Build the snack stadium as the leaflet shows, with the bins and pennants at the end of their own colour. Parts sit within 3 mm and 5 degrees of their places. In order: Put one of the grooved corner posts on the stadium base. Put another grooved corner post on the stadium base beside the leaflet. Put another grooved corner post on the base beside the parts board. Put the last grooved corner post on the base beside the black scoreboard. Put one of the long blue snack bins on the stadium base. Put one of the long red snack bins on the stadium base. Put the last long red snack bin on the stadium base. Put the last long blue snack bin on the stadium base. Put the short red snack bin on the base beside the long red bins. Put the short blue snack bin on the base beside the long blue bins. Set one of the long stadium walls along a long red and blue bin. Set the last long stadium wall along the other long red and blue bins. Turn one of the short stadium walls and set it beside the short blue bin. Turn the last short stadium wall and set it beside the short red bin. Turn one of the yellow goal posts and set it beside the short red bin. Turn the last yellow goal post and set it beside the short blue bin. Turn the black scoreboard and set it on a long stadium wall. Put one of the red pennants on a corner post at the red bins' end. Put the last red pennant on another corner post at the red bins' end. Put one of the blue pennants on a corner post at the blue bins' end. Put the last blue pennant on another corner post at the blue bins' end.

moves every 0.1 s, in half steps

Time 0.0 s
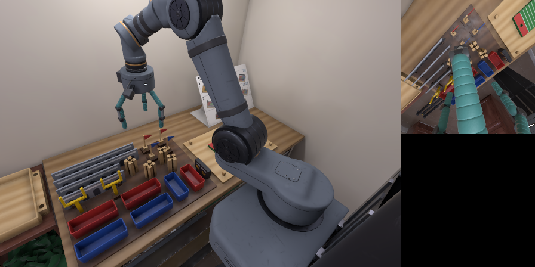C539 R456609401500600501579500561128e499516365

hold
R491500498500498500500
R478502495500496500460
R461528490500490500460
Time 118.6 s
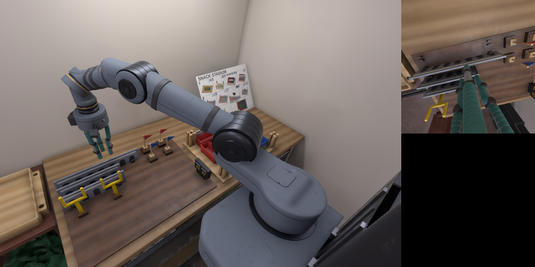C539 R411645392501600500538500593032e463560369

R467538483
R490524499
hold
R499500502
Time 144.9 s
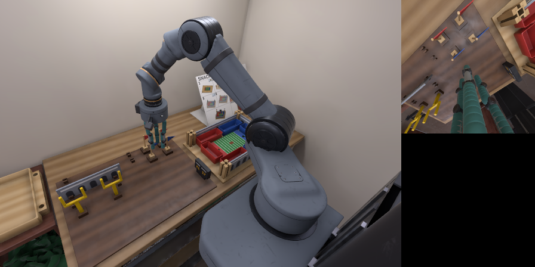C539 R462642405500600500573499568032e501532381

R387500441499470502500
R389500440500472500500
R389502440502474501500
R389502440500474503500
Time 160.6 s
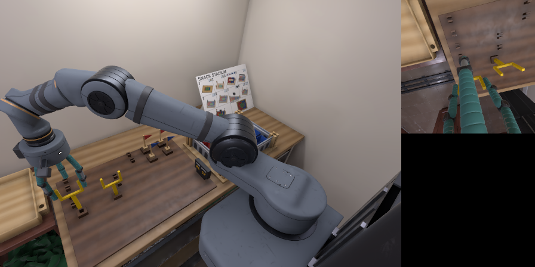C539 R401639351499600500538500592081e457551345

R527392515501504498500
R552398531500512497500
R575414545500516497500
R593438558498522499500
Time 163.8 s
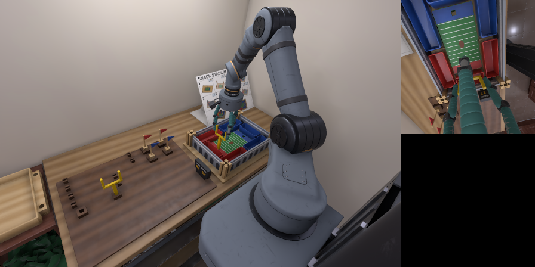C539 R539643435500600500593500463081e552526399

R500504500
R500510500
R502512501
R502510501
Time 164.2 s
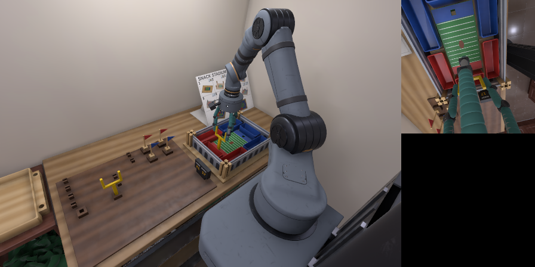C539 R539645435500600500593500463081e551527400

R500510500
R500510500
R500510500
R500510500
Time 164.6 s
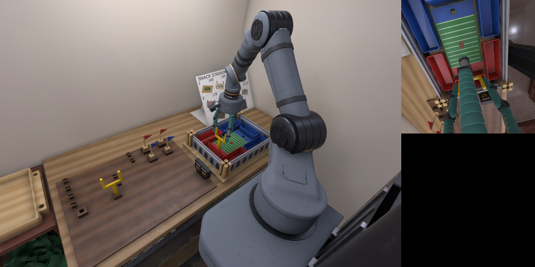C539 R540647436500600500593500463081e551528401

R500512500
R500510500
R500506500
hold
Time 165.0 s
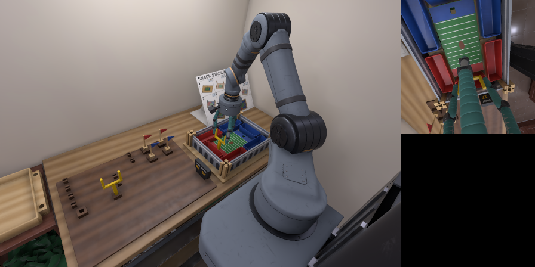C539 R540649436500600500593500463081e551529402

hold
R500500500500500500515
hold
hold
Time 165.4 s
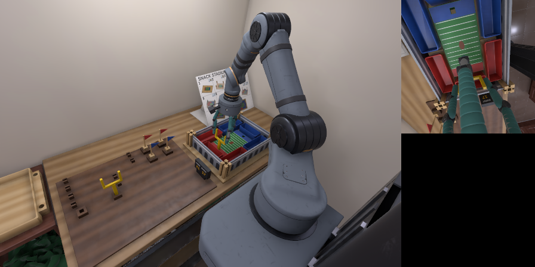C539 R540649436500600500593500463088e551529402

hold
hold
hold
hold
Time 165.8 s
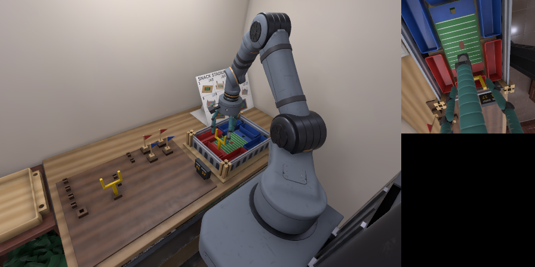C539 R540649436500600500593500463096e551529402

hold
hold
R500474500
R494446498
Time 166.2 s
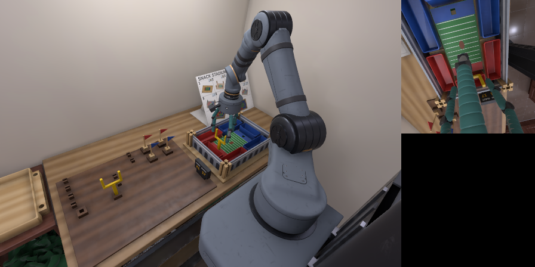C539 R539646436500600500593500463096e551528401

R470430483501494498500
R443428465500486500500
R415446452500476500500
R399468443498470499500
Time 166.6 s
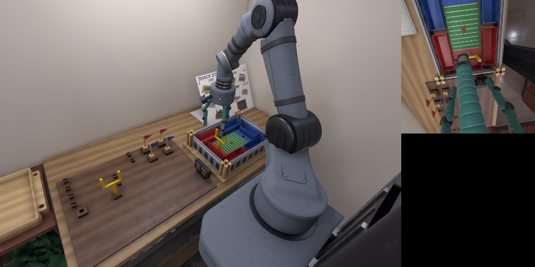C539 R526632428499600501597501475096e547519390

R393482438498464499500
R391488437498458499500
R393490438497454500500
R393492438499452502500
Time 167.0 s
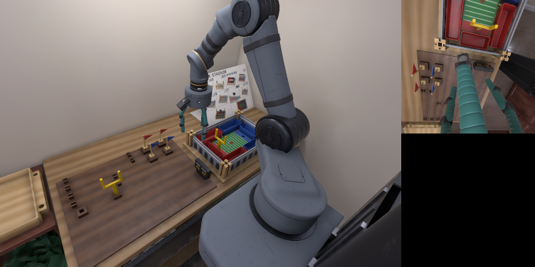C539 R502630414500600500600500507096e532516383

R393496438499450502500
R391496437499448502500
R391498437499448502500
R393498438500448500500
